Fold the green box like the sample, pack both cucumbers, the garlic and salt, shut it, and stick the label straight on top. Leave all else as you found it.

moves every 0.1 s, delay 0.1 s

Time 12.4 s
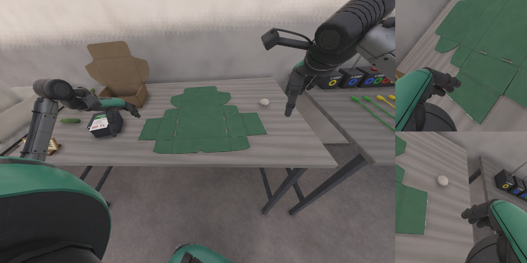C545 R562560336500600500544500590096t515488623i521606624m504606625r487607622l472604602e597549252 L426582348500600500455500411096t515512623i521394624m504394625r487393622l472396602e396582261 E527535

hold
E490503
E464510
E433520
E408527
E405528
E424522
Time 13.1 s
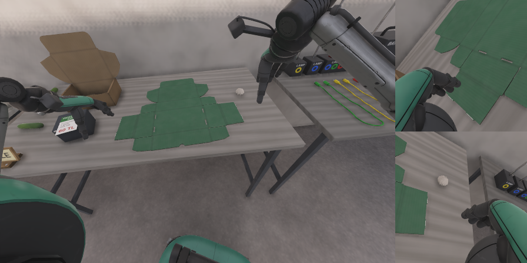C550 R532558349500600500520500598096t515488623i521606624m504606625r487607622l472604602e588547276 L398580326500600500479500402096t515512623i521394624m504394625r487393622l472396602e391580234 E512540

hold
hold
hold
hold
hold
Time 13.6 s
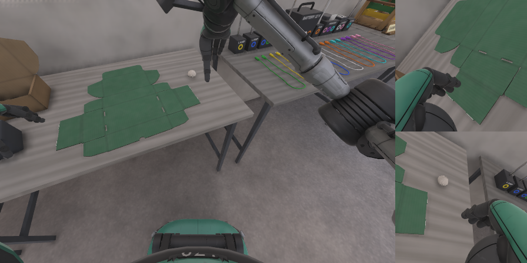C554 R507557354500600500500500600096t515488623i521606624m504606625r487607622l472604602e576546294 L380578303500600500500500400096t515512623i521394624m504394625r487393622l472396602e392578212 E500543

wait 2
B500501504
B502503515
B504506532
B506509549
B507512562
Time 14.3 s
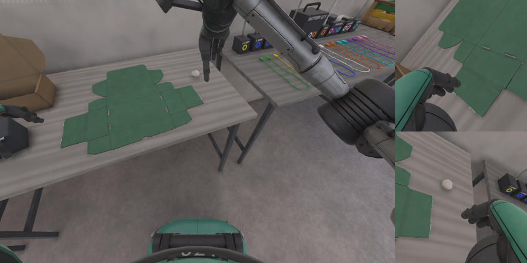C554 R507556354500600500500500600096t515488623i521606624m504606625r487607622l472604602e573546296 L380578303499600500500500400096t515512623i521394624m504394625r487393622l472396602e391578211 E500543

B508514570
B508515573
B508514571
B508513565
B507510554
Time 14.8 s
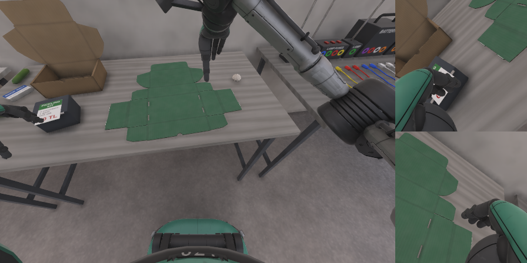C554 R507557354500600500499500600096t515488623i521606624m504606625r487607622l472604602e574546296 L380579303500600500500500400096t515512623i521394624m504394625r487393622l472396602e391578210 E500543

L501499500 B505508540
B502504523
R502499499
hold
hold
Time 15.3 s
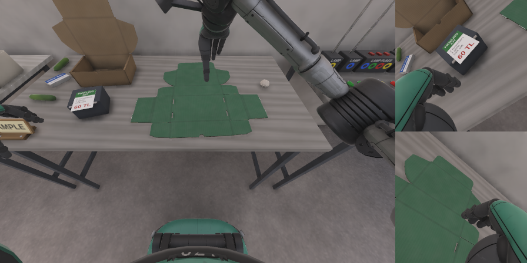C554 R507557354500600500500500600096t515488623i521606624m504606625r487607622l472604602e576546294 L380579303500600500500500400096t515512623i521394624m504394625r487393622l472396602e392578213 E500543

hold
hold
hold
hold
hold
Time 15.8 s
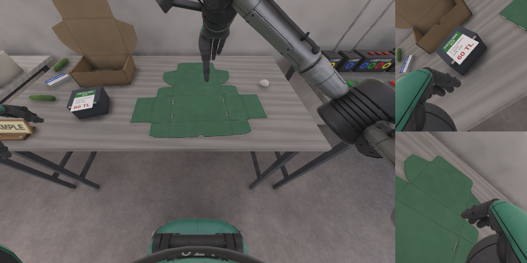C554 R507557354500600500500500600096t515488623i521606624m504606625r487607622l472604602e576546294 L380578303500600500500500400096t515512623i521394624m504394625r487393622l472396602e392578212 E500543

R510506509503501500500 L513502518502502500500
R519513518506501500500 L526506537505503499500
R525518524508502499500 L534507548506504499500
R525517524509502499500 L535507548507504499500
R524516523509502499500 L535506548507504499500
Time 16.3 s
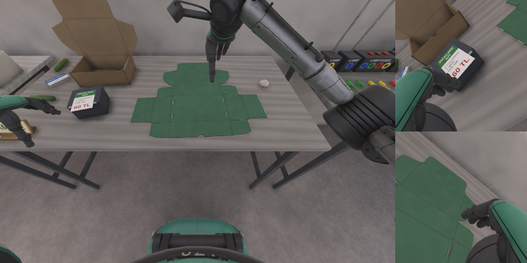C554 R514562361501600508501492600096t515488623i521606624m504606625r487607622l472604602e582550291 L390581318501600505495505400096t515512623i521394624m504394625r487393622l472396602e389577220 E500543

R524516522508501500500 L535507547507504499500
R524516522508502500500 L534507547507504499500
R525517523509502500500 L534507548507504499500
R524516523509502499500 L535506548507504499500
R524517523509502499500 L535506548507504499500
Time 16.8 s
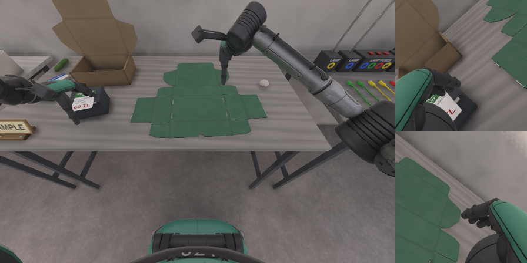C554 R526570374502597522504477597096t515488623i521606624m504606625r487607622l472604602e589554286 L407585342503599515489516402096t515512623i521394624m504394625r487393622l472396602e389575237 E500543

R523516523508502500500e510505492 L535507548508505499500
R524517523508501500500e510505493 L535507548508505499500
R524516523509501499500e508505493 L535507548507504499500
R524517523509502499500 L535507548507504499500
R524516523509502500500 L535506548507504499500
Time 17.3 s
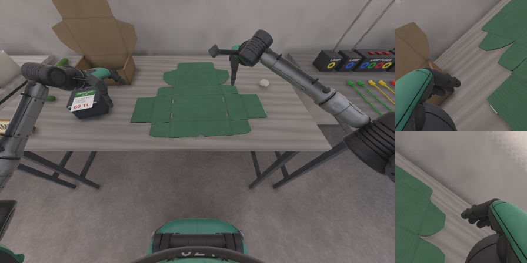C554 R539579387504593538507462592096t515488623i521606624m504606625r487607622l472604602e593557283 L425589369507596527481528406096t515512623i521394624m504394625r487393622l472396602e400578256 E500543

R524517523508502500500 L535507547507504499500
R524517523508502500500 L535506548508504499500
R524517524509502499500 L535507548508504499500
R528521526510502499500 L534508547507504499500
R529525528511502499500 L532510544506504499500
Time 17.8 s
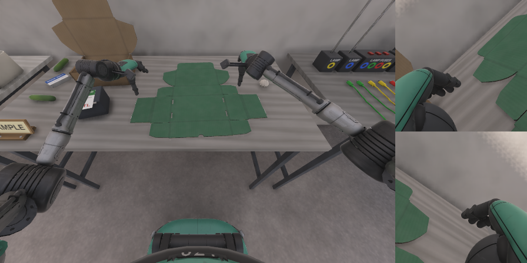C554 R551587399506587549509451586096t515488623i521606624m504606625r487607622l472604602e592561281 L441592390511593536476537410096t515512623i521394624m504394625r487393622l472396602e416576274 E500543

R521531520508502500500 L524519531505503500500
R511534510504501500500 L513528517
R502528503e492509499 L504529506502500500500
R500519500501500500500e495505500 L501520502
R499510499 L500511499
